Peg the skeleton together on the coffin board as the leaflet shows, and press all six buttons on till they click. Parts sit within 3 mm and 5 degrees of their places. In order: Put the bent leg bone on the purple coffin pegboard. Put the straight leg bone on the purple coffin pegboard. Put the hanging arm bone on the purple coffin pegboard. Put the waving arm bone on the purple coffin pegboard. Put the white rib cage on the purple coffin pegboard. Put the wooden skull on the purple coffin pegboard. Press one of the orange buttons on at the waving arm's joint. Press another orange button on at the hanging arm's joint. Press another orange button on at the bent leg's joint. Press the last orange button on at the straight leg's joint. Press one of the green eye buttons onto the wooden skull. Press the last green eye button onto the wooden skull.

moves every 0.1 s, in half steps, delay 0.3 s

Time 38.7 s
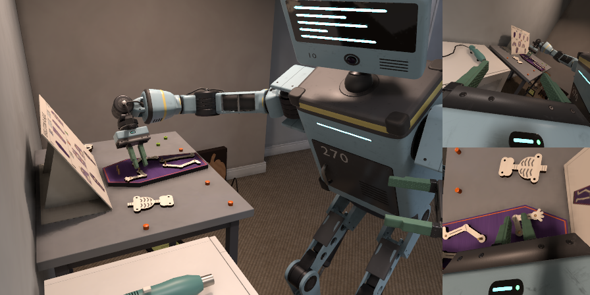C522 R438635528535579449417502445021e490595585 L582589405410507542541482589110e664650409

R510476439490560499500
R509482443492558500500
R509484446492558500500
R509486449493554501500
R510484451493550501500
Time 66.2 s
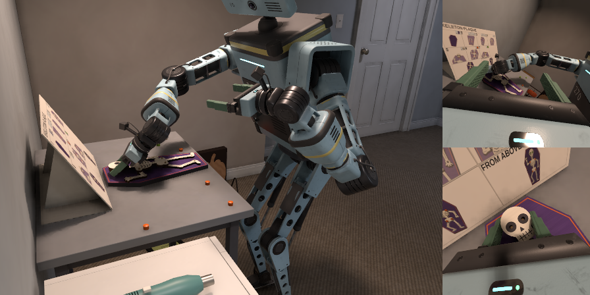C522 R413642535428570506499491600055e458579606 L502565502422506563561482577110e598617481

R500500500501500499508
hold
hold
hold
hold
R500474500 L486520489500500500460
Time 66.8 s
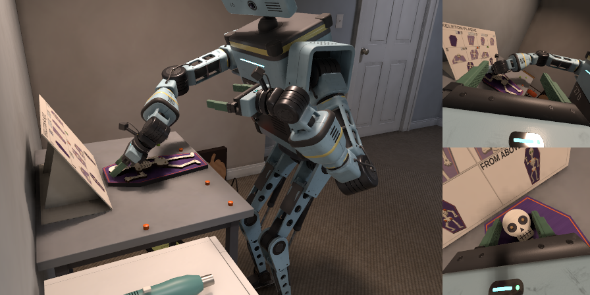C522 R413642535429570506499490599063e458579606 L502565502422506563561482577110e598617481

R499446504499498501500 L470542476499498499460
R494424517497490503500 L456560465492494494460
R491418537497480503500 L446574457487488490460
R486428562497474503500 L439582453484484487460
R483450582497472503500 L441584452482482484468
R480468593494468503500 L441586449480480480500
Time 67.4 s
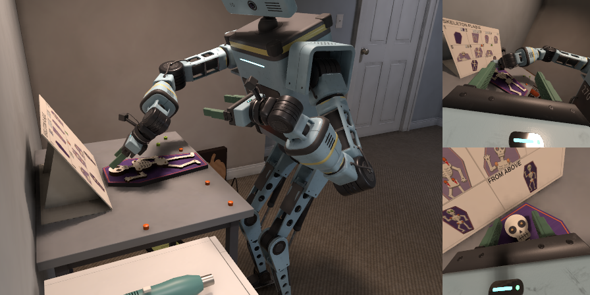C522 R413633537428569503496491599063e453574611 L497573498421509561559482579077e596618482

R480480599494466503500e474472650 L441586446479478479500e479490484
R483486602494466503500e490474651 L441586446480476477500e472492486
R484486600494466503500e505480653 L441586446482474476500e468494487
R484486600494466503500e521484649 L444586446482474476500e460496489
R484484598496470501500e532484640 L445584448483476474500e453500493
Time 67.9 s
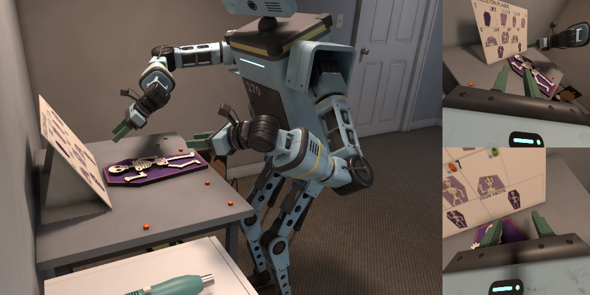C522 R408619558428566480469494595063e442564645 L480595484415530544543489590031e592616479

R486486588494476500500e538486617 L446586449487476476500
R487488578494482500500 L451586450489478477500
R490492561497488500500 L458580457490482482500
R493494544500492500500 L466568466492486486500
R496496524 L473556476496488490500
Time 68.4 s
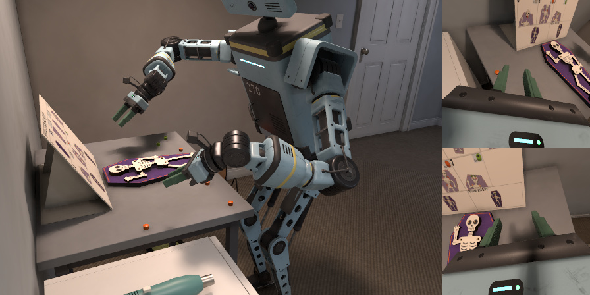C522 R404616585436564458443498582063e448559682 L465618470418553520521496598031e581615477

L482542484
L490524493499496499500
hold
hold
hold
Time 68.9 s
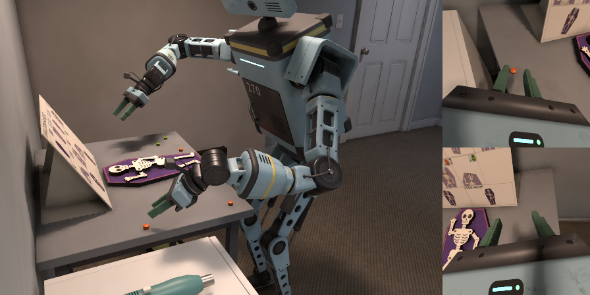C522 R402614595439563453438498578063e453558694 L456635462423563507509500600031e571617479

L490506501
L479514501
L476520504
L480522503
L486526503500502500500
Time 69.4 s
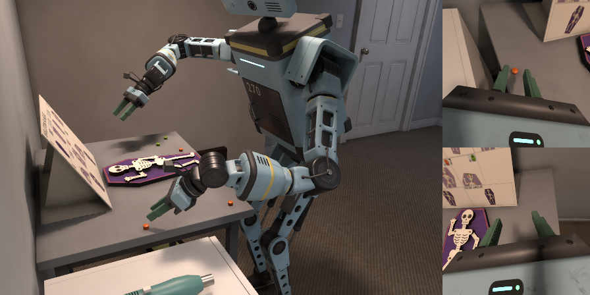C522 R402614594439563453438498579063e453558693 L455637462423563506508500600031e570617480

L490528501
L494526500
L497522500
hold
hold
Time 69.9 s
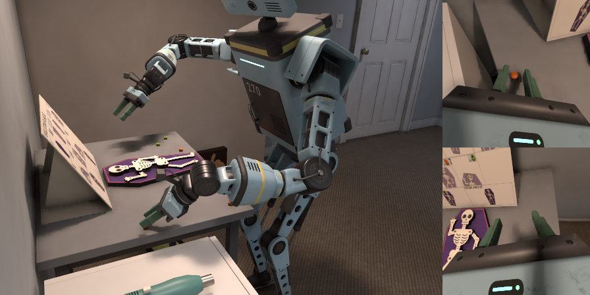C522 R402614594439563453438498579063e453558693 L450643463423564507509500600031e565618482

hold
L500500500500500500469
hold
hold
hold
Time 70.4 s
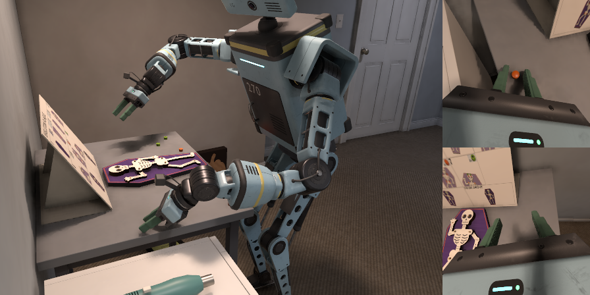C522 R402614594439563453438498579063e453558693 L449646463423564507509500600031e565619482

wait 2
L500490500
L500470500
L497448506
L494430517500504500500
L490428538500508500500e486490494
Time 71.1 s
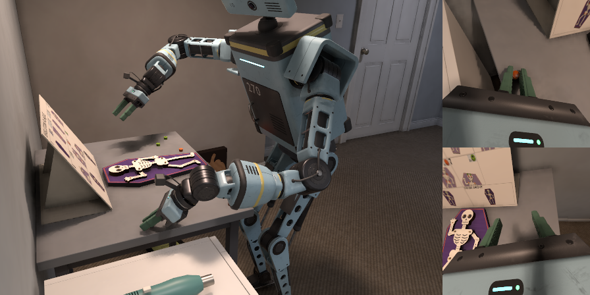C522 R402614594439563453438498579063e453558693 L449645463423564507509500600015e565619482

L484440564500510500500
L477462585500512500500
L473480595500512500500
L471494599501514501500
L474498599501514501500
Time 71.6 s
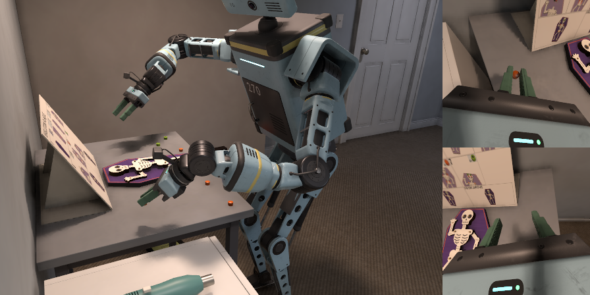C522 R402614594439563453438498579063e453558693 L447629471423563510514500599015e562616480

R500500500 L474500599500514500500
L473500600500514500500
L473502600500514500500e462514538
L474502599500514500500e462514541
L476504598500512500500
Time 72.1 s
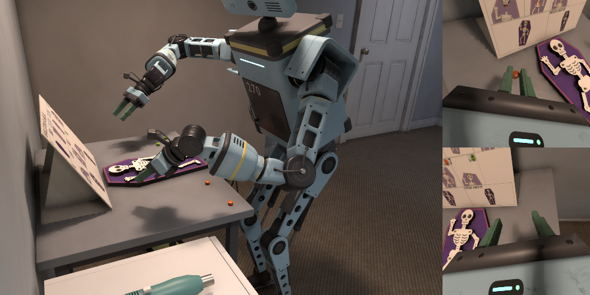C522 R402614594439563453438498579063e453558693 L440626497425563520526500597015e555619487

L476510595500512500500
L479518586500510500500
L480522573500508500500
L486524559500506500500
L491526542
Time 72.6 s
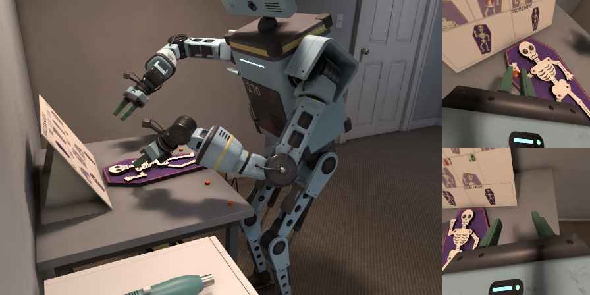C522 R402614595439563453438498579063e453558693 L434628524428563529537501593015e545622497

L494520525
hold
hold
hold
hold
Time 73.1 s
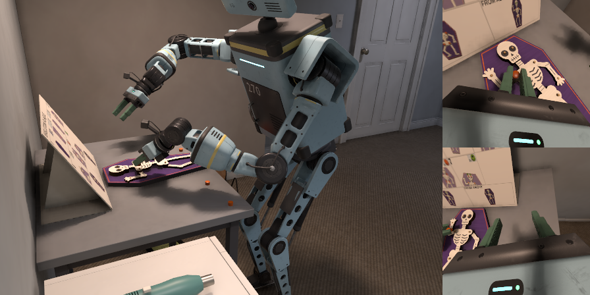C522 R402614595439563453438498579063e453558693 L430634538429563532541501591015e541624504

L503508500500502500500
L504514499
L504514499
L501510499
L500512500
L500512500
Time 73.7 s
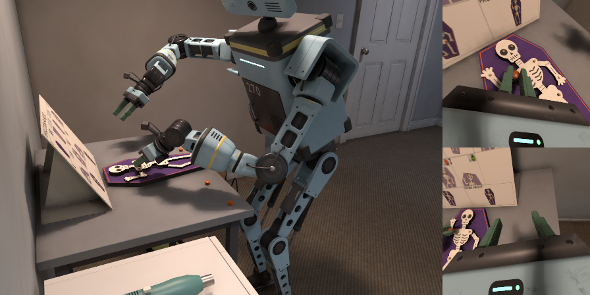C522 R402614595439563453438498579063e453558693 L430635538429563532542501591015e541624504

L501516501
L500514500
hold
hold
L501506499500500497500
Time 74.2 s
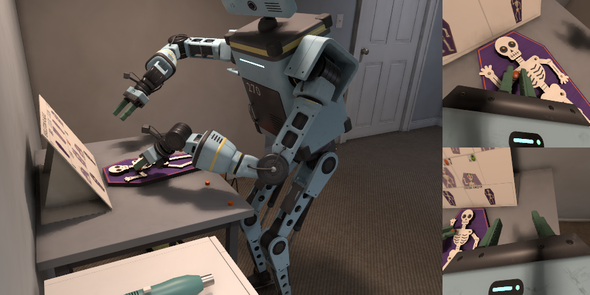C522 R402614595439563453438498579063e453558693 L430638538429563532542501591015e542625505

L501498499
hold
hold
hold
hold
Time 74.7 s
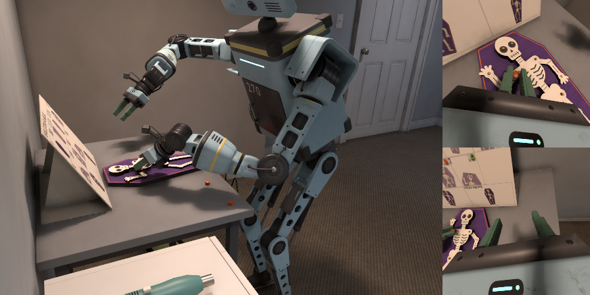C522 R402614595439563453438498579063e453558693 L430638538429563533542500591015e542625505

L501496499500500500515
hold
hold
hold
L500498500
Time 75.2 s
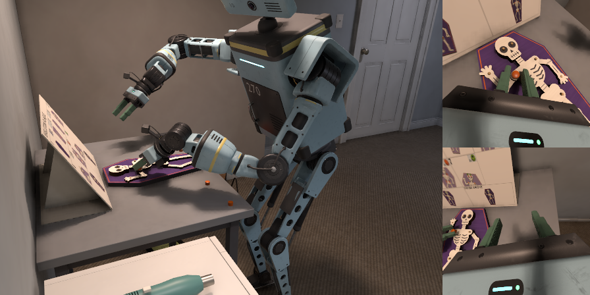C522 R402614594439563453438498579063e453558693 L431637538429563533542500591030e542625504

L503478500
L513458499
L540452492500502500500
L568460486499506499500e543504472
L588474483499508499500e561510468
L596488483499508499500
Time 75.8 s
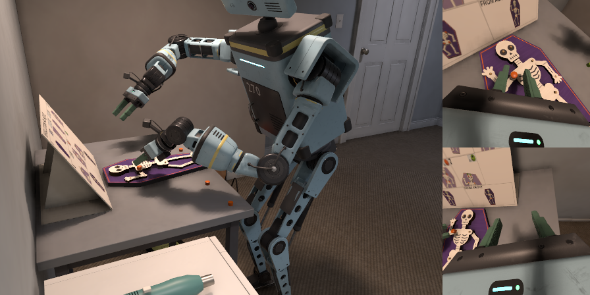C522 R402614595439563453438498579063e453558693 L433631538430563533542500591030e542624503

L600498482499508496500
L599498481499510496500
L600502482500510497500
L600504482500510497500
L600510482497510497500
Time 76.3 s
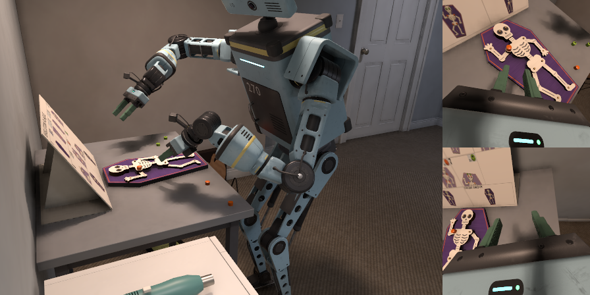C522 R402614595439563453438498579063e453558693 L457626533433565536548501588030e559626494

L595516482497510497500
L582524486500508497500
L567528487
L551528489500504500500
L535524493
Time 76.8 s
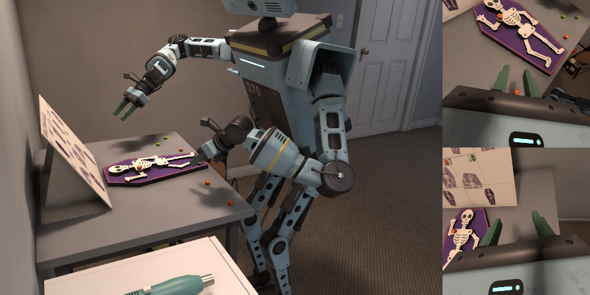C522 R402614594439563453438498579063e453558693 L484629528438567541555501583030e584622484

L518516496
hold
hold
hold
L494512506
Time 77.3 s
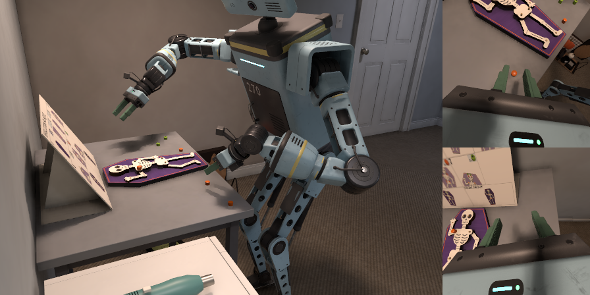C522 R402614595439563453438498579063e453558693 L494635526439567542557501582030e600617482

L489522511500500497500
L486528511
L489530508
L491530506
L496530507
L497528503
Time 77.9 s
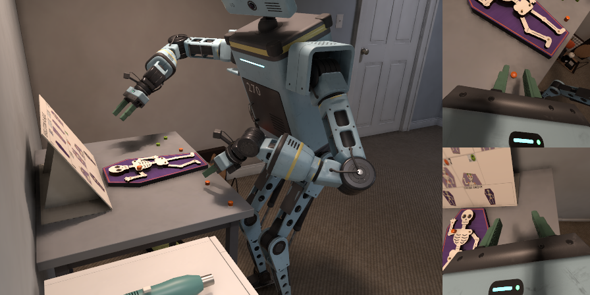C522 R402614595439563453438498579063e453558693 L492639528440568542557500582030e598619484

L500522500
L501514499
hold
hold
hold
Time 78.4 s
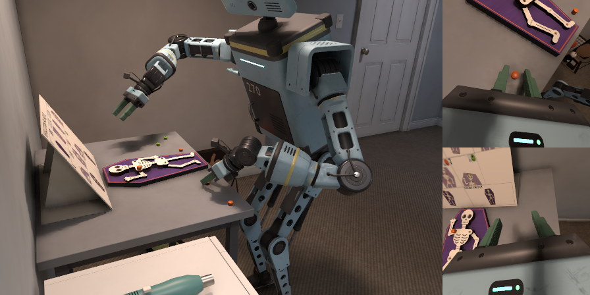C522 R402614595439563453438498579063e453558693 L490646528439568542557500582030e598621487

L500500500500498500470
hold
L499500501500500500500
hold
L500500500
hold
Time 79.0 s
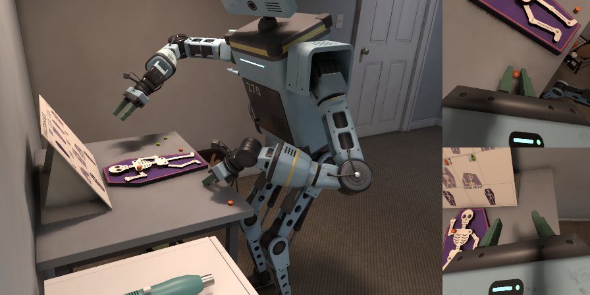C522 R402614594439563453438498579063e453558693 L490647528439568542556500583015e598621487

L500488500
L499466501
L492444503
L476426507500498500500
L453428515500494500500
L429444525500494500500
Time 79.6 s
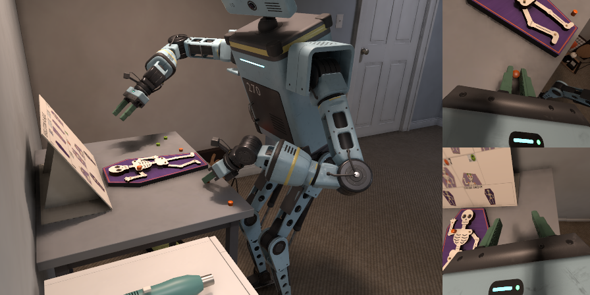C522 R402614594439563453438498579063e453558693 L490643529439567542557500582015e597621486

L411466532500494500500
L404484536500492500500
L401496536500490500500
L401500536500492500500
L401500536499492501500
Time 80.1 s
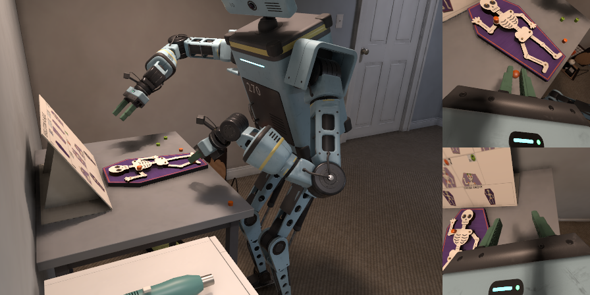C522 R402614595439563453438498579063e453558693 L476628534438568539553500585015e576625488

L401502536499492501500
L402506535500492500500e421492556
L404510536501492501500e426488556
L412516534500492503500e436486549
L425524527499494501500
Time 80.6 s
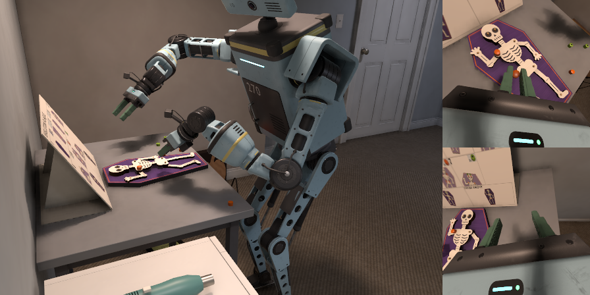C522 R402614594439563453438498579063e453558693 L449627544435568534547500588015e549626500

L439528521499496501500
L456528515
L475522508
L490512501
hold
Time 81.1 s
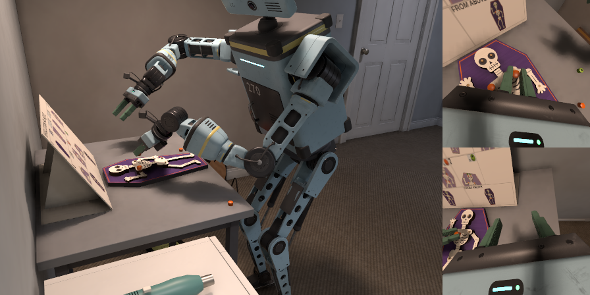C522 R402614595439563453438498579063e453558693 L427631552433568531542501591015e533622513

hold
hold
L501506499501498499500
L501510499503500500500
L501512499
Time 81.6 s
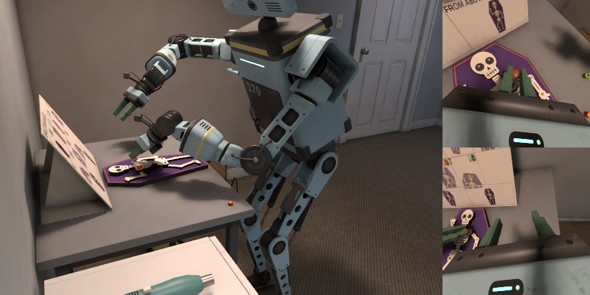C522 R402614594439563453438498579063e453558693 L423634553432567530542501591015e531621515

L501510499500500500500
L501510501
L501512501
L500514500
L501514499
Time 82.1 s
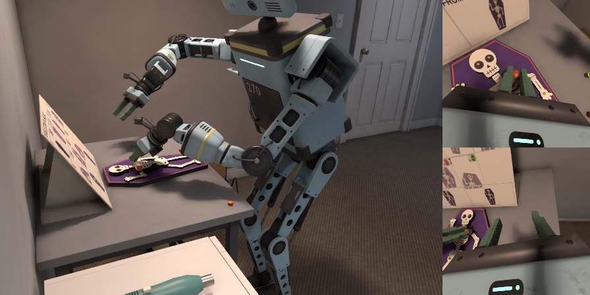C522 R402614594439563453438498579063e453558693 L423636553432567531541500591015e532622515

hold
L501510499
L501504499
L501496499
hold
L501494499
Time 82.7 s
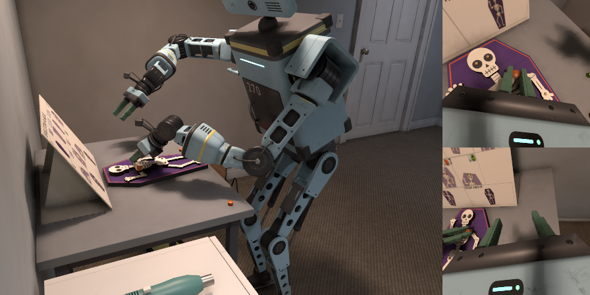C522 R402614595439563453438498579063e453558693 L423638553432566531542500591015e533622515

hold
hold
hold
L500496500500500500515
hold
